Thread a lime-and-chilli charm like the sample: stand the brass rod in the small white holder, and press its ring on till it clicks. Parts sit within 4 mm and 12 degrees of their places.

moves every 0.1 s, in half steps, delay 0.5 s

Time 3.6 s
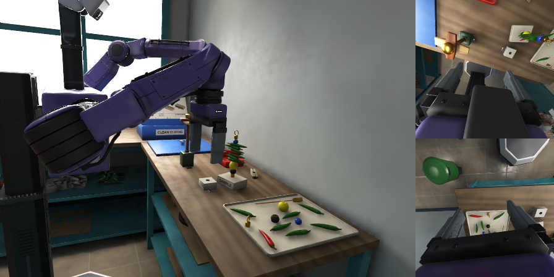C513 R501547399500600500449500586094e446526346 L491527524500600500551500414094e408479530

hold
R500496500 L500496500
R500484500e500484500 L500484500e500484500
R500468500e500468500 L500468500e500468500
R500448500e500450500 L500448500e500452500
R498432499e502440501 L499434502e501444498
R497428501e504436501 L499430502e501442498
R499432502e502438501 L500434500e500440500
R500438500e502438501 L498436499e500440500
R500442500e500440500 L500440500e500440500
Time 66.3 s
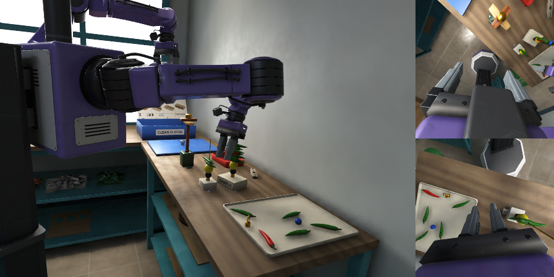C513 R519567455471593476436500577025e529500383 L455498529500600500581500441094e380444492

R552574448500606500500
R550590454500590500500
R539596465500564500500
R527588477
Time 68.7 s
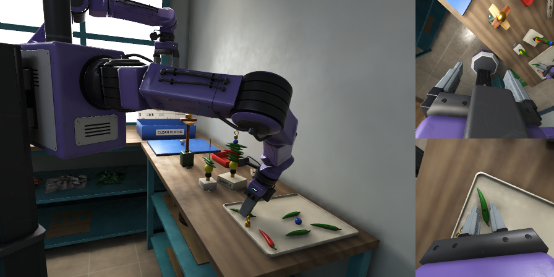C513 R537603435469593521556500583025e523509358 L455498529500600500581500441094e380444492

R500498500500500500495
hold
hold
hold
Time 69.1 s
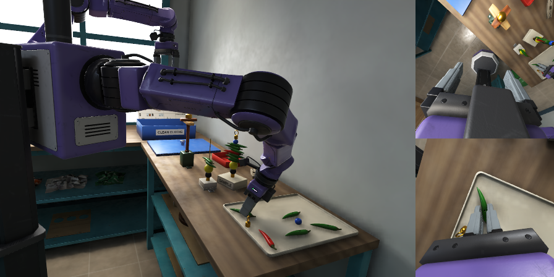C513 R537603435469593521556500583014e523509358 L455498529500600500581500441094e380444492

R496474505
R494448513500498500500
R485416531500482500500
R479400550500460500500
R472400562500432500500e525484557
R473410567498410499500e534480581
R474422563498394499500e534480598
R475428561499386502500e530478610
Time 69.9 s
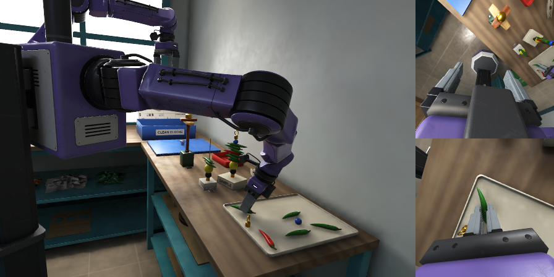C513 R536598436469593521555500583014e522508357 L455498529500600500581500441094e380444492

R474434559499382502500
R474438559499382502500
R473440561500382500500
R474442563500382500500e502478611
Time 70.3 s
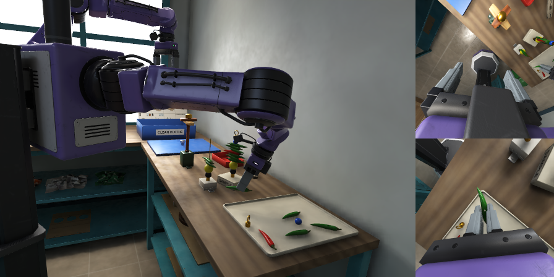C513 R532583445464593507518500598014e526505366 L455498529500600500581500441094e380445492

R474444565500382500500
R472446564500382500500
R474448565500382500500
R471450566500380500500e482484591
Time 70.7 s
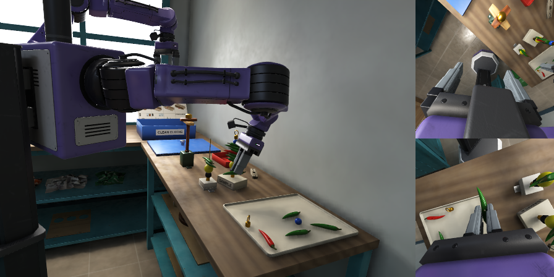C513 R527572455467593481450500587014e529501384 L455498529500600500581500441094e380444492

R472450571500382500500e479490588
R468450576500384500500e477494581
R464450587500394500500e470494587
R459450596501408498500
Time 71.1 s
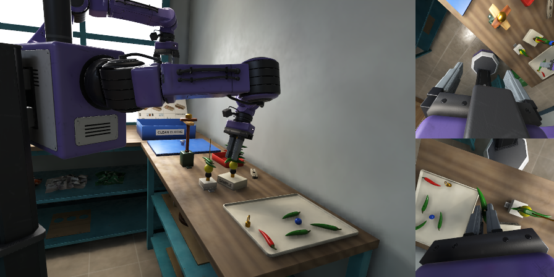C513 R524565464482593467412500548014e528498400 L455498529500600500581500441094e380444492

R459456596501436498500
R463466585501462498500
R474480559
hold
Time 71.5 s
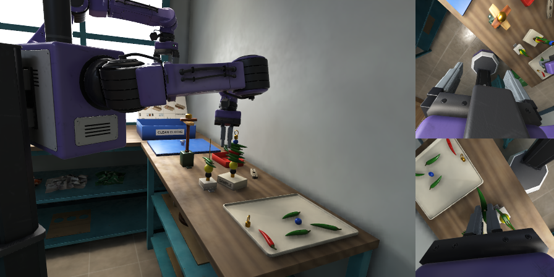C513 R519557475504593463401499488014e525496413 L455498529500600500581500441094e380444492

hold
hold
hold
hold
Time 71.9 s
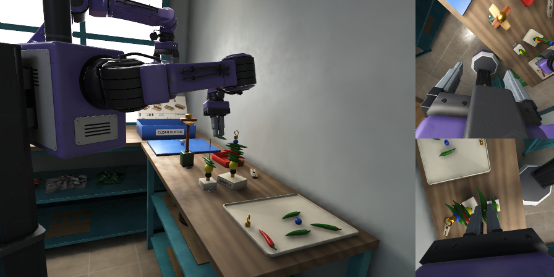C513 R513551489515592465408500461014e518494425 L455498529500600500581500441094e380444492

R489500494
R477502486
R469502481
R467504478e506498487
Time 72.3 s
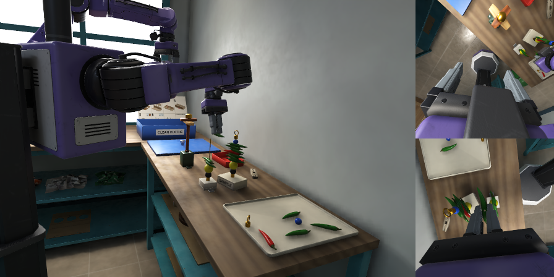C513 R513551490515593466408500460014e518494426 L455498529500600500581500441094e380444492

R474504485e505504491
R482506490
R491508495
R496508499
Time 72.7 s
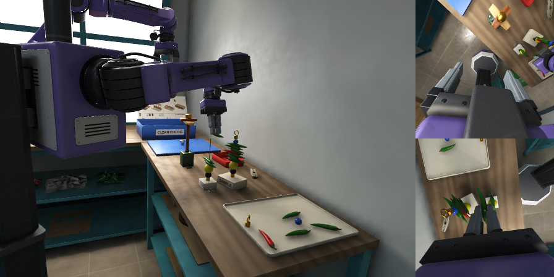C513 R510552488515593466408500460014e518493425 L455498529500600500581500441094e380444492

R498510499
R498510499
R500512500
R500512500
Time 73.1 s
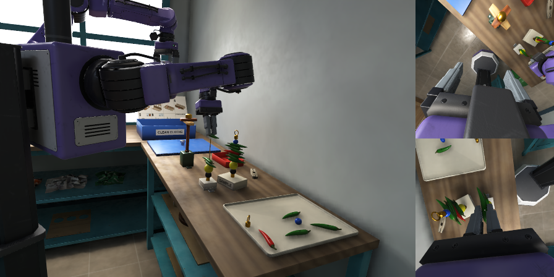C513 R507553487515593466408500460014e519494424 L455498529500600500581500441094e380444492

R500510500
hold
hold
hold
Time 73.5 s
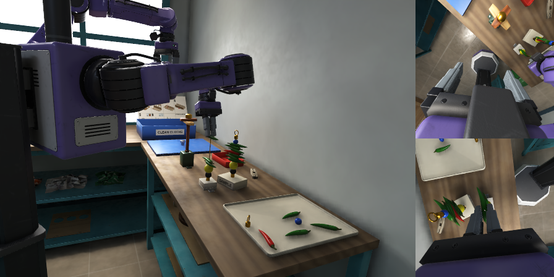C513 R507554487515593466408500460014e519495424 L455498529500600500581500441094e380444492

hold
R500532500
R500566500
R501596498e505564504
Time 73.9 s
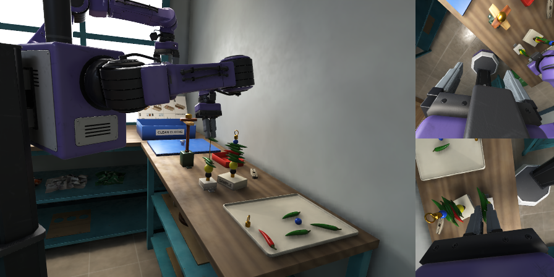C513 R507555487515593466408500460014e519495425 L455498529500600500581500441094e380444492

R500606500 Le500500500
R498586499
R498562499
R498534499
R498518499502500501512
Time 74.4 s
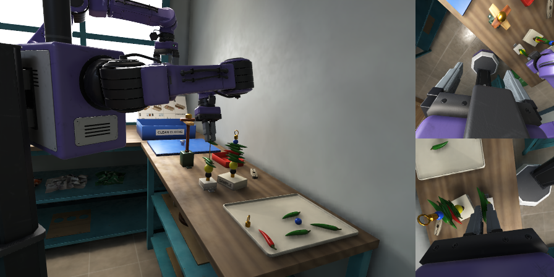C513 R507562487515593465408500460014e519499425 L455498529500600500581500441094e380444492

hold
hold
hold
R500500500
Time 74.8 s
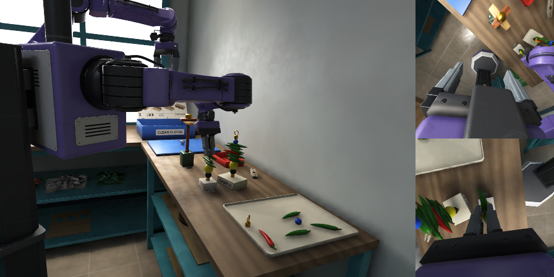C513 R507574487515593465408500460014e519508426 L455498529500600500581500441094e380444492

hold
hold
R503484491
R510468478
R526458443
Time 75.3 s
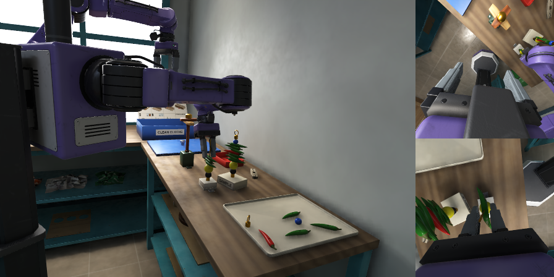C513 R507575486515593466408500460026e519508425 L455498529500600500581500441094e380444492

R545460405500502500500
R559472370498506499500e549476369
R571484349497510501500e545492350
R574498337497512501500
R576508334497514501500
R574520333498516499500
